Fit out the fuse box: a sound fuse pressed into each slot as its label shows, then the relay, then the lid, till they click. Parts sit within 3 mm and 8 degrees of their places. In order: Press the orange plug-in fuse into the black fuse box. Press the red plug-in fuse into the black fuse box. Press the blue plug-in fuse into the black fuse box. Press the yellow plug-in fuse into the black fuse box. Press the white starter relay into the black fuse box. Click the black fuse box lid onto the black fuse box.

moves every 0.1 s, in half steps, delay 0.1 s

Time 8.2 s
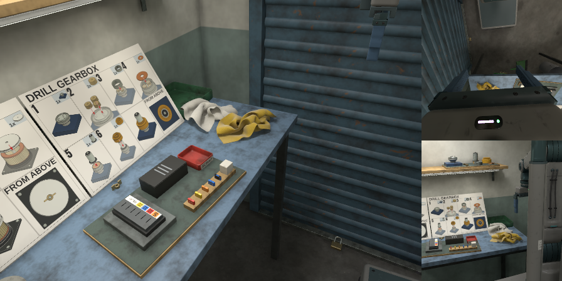C535 R586563421500600501454501411110e648482362

hold
B504500500
B515500500
B531500500
B546500500
B556500499
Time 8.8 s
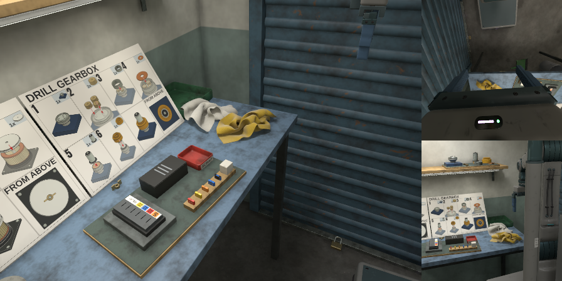C535 R580563425499600501454501411110e644482365

B562500499
B563500499
B559500499
B550500500
B538500500
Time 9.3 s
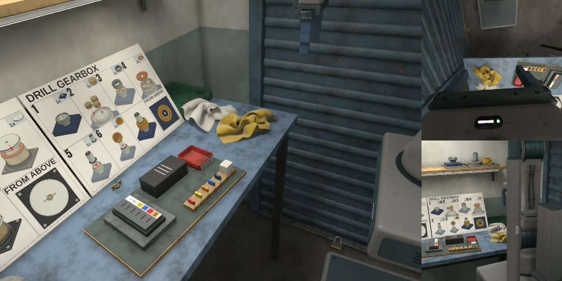C535 R551564440500600501454501411110e613482381

B522500500
hold
hold
hold
hold
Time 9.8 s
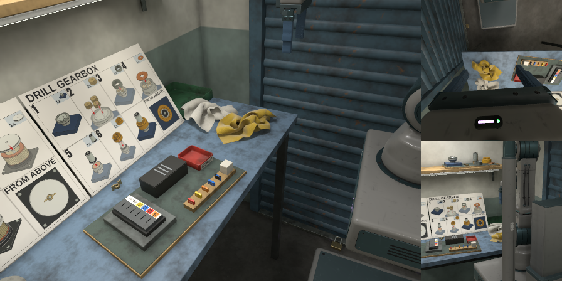C535 R547563442500600501454501411110e608482383

hold
hold
R489508491500494500460
R473518480500484500460
R449534460500470500460
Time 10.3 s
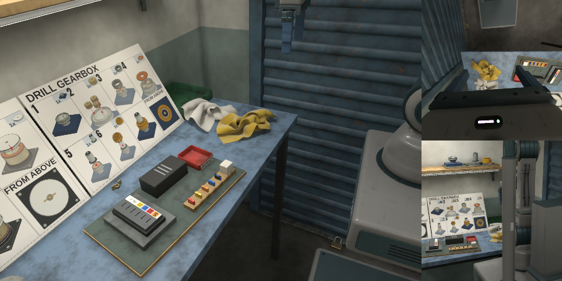C535 R544565441500600501458501409077e607482384

R432544445500460500460
R418554436500454500462
R416556436500452500500
R414556436500452500500
R414554434500452500500
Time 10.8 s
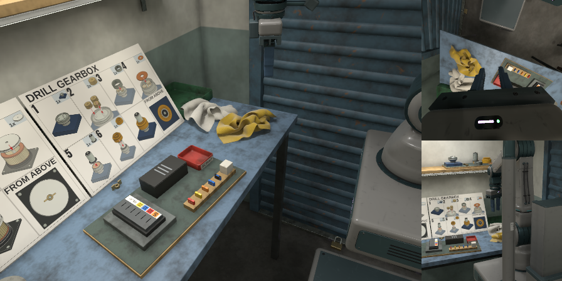C535 R525578426500600501495501400030e596483389

R414554434500452500500
R416554436498452500500
R416554436498452502500
R416556434500450502500
R416556434500450502500
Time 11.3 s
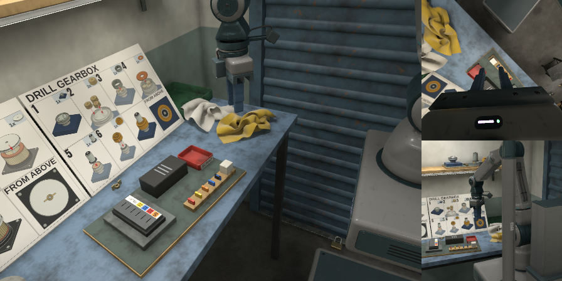C535 R503592409500600500537500407030e577487395

R416556436500452500500
R420560440500454500500
R426564443500454500500
R443566456498460502500
R462562471498468502500
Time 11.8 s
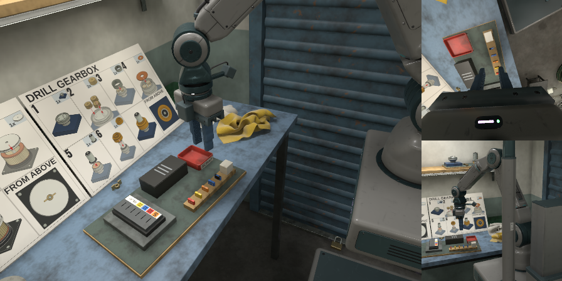C535 R485605395501600500568500427030e560496398

R483546487500480502500
R494530496500488500500
R498514500500494500500
hold
hold
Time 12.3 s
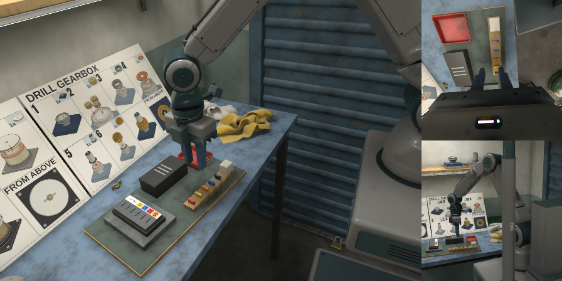C535 R481614393500600500578500437030e551502399

hold
hold
R504512500500500500494
R508528499
R517550493
R521564491500498502500
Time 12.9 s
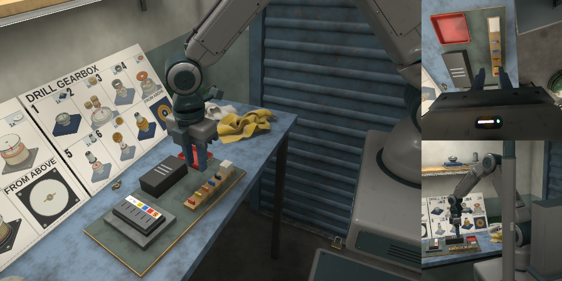C535 R482617393500600500578500437030e550502399

R518566493
R512558497
R504542498
R502526498
R500512500
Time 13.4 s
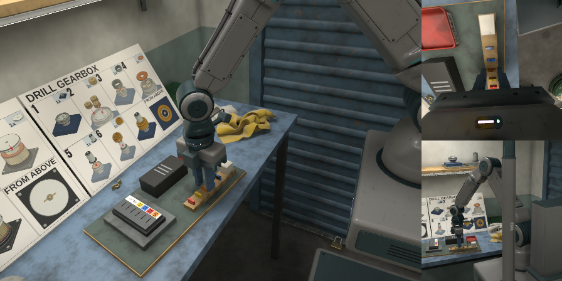C535 R486631391500600500578500438024e544507399

hold
hold
R500498500
hold
hold
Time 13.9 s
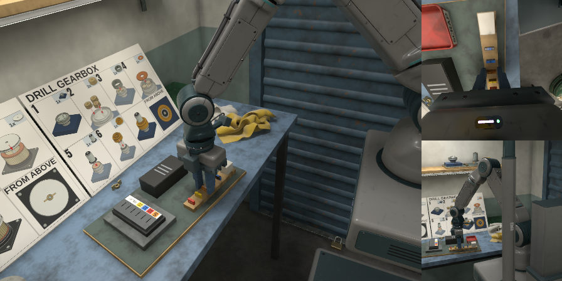C535 R486633391500600500578500438024e543508399

R500500500500500500497
hold
R500500500500500500497
hold
R500500500500500500497
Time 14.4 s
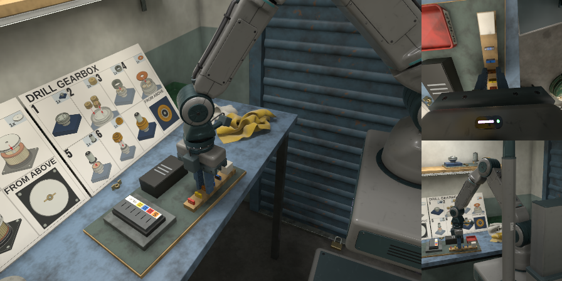C535 R486633391500600500578500438018e543508399

hold
R500498500
R500486500
R500472500
R500462500500506500500
R498462498500516500500
R487462489500534500500
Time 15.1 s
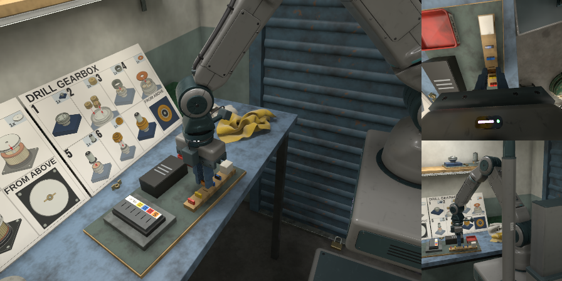C535 R486627391499600500577500436018e546505399

R475462478500550500500
R462468467500560498500
R457478461500564498500
R453488457502566500500
R451494457502566500500
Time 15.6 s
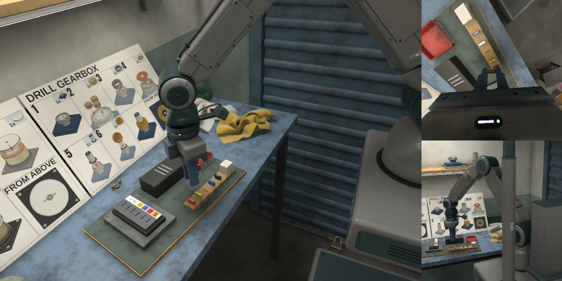C535 R477619383500600500534500406018e545505390

R451498457500564500500
R449500458500564500500
R451500457502566502500
R451500455502566502500
R453504457500564502500
